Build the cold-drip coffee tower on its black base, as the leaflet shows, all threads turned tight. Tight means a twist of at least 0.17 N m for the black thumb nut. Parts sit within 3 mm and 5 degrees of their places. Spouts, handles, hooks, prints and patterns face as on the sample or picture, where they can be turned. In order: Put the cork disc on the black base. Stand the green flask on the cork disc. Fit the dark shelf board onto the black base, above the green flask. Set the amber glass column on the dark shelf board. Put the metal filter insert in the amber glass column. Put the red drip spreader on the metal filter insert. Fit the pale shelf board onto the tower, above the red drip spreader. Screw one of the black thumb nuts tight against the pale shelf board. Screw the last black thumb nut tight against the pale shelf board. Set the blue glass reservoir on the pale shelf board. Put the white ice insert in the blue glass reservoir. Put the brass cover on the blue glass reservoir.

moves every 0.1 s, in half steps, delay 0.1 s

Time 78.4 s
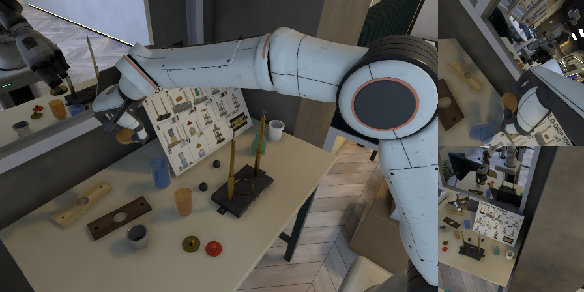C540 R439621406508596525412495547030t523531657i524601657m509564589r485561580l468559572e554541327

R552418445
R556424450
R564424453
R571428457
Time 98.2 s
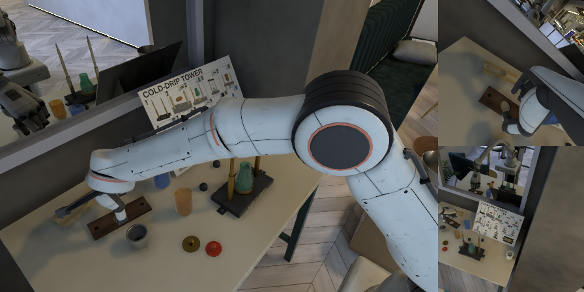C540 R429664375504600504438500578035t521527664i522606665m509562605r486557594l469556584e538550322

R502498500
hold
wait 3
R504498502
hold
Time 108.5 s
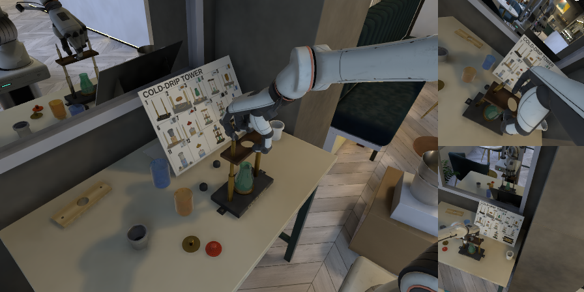C540 R521628403505600501424503565031t523531657i523603658m509564589r485561580l469559573e596526302

R502550500
R502542500
R502530500
R500520500
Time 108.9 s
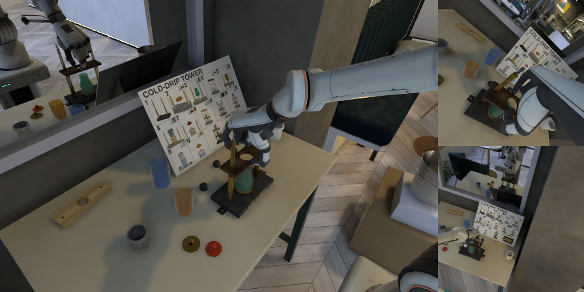C540 R521640403505600501424503565031t523531657i523603658m509564589r485561580l469559573e594527306

R500510500
hold
hold
R502498500t501508497i501493498
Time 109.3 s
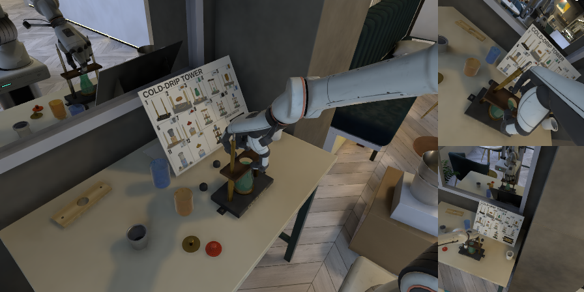C540 R521642403505600502424502565031t523531657i523602658m509564589r485561580l469559573e593527307

Rt500499500i500499500
R500496500t499499502i499501502
Rt498499503i499502504
R500492498t498497505i499503505m500500501r500500501l500500501
R502486498t497496508i499504508m500499507r500498506l500500504
R502470500t499497506i499503506m500499508r500498505l501497507
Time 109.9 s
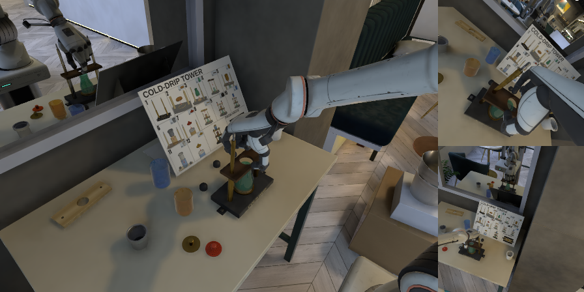C540 R521642403505600502424503565034t521529661i522605662m509564589r485561580l469559573e593527307

R500454500t498499503i500501503m500500508r501496506l501498504
R500434500t501500500m500500508r501497505l501497505
R500420498t502499500m500499507r500498505l501498504
R502420498m500499505l501498504
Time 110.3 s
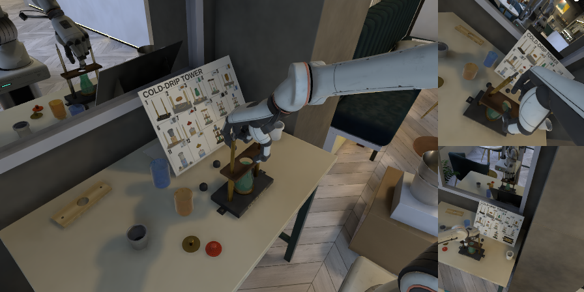C540 R521632403505600502424502565038t519526667i521608668m509563600r486556588l469556579e596526303

R502436496r500500503l501500503
R502466498r500501502
Rr500501502
R500500500
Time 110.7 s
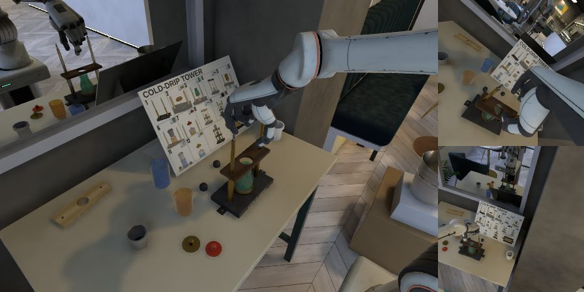C540 R521619402505600502424502565038t521525667i521608668m509562605r486556593l470555584e599527298

hold
hold
Rt501496503i500506504m500500506
Rt503485508i503519509m499502529
Rt500473509i507529509m498531558
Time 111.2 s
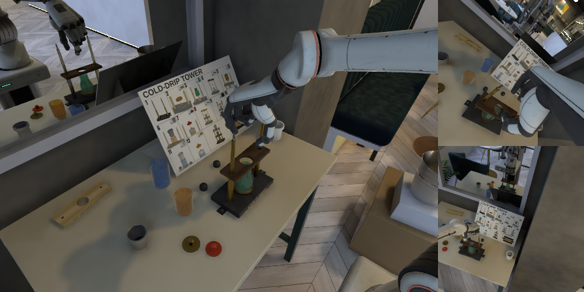C540 R521619402505600502424502565040t522524668i521610670m509562607r486557593l470555584e598527298

Rt498470506i509526505m500576561
Rt495477500i509518499m502572536
Rt500488498i505509498m502545510
Rm501520500
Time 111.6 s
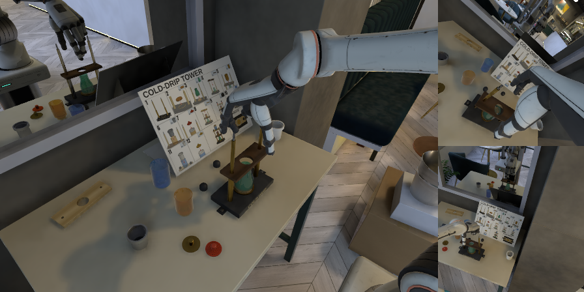C540 R521619402505600502424503565126t520489676i531644678m508629678r486557593l470555584e598527298

Ri501502500
hold
hold
R485498490t500510501i500492501m500495500
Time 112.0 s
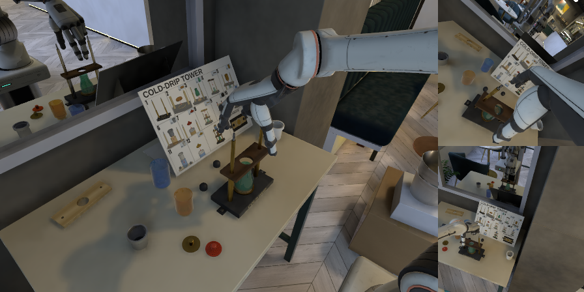C540 R521619402505600502424502565136t522485675i534649677m509648678r486557593l470555584e598527298

R466498482502500498500t500515502i500487501m500490500
R454502477504498498500t500516501i500487500m500488500
R450504474504498498500t499513500i500489500m500488500
R450506474504500498500t499511500i500488500m500488500
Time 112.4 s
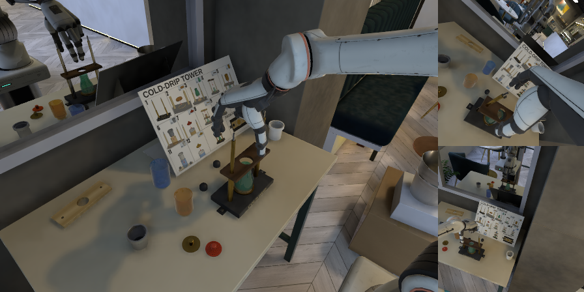C540 R515619399506600503424502565116t522499677i534635678m509639678r486557593l470555584e598527299

R446508474504500498500t500512500i500488500m500488500
R448510476t500512500i500488500m500488500
R450514476502500498500t500510500i500488500m500488500
R450516476504500498500t500509500i500489500m500488500
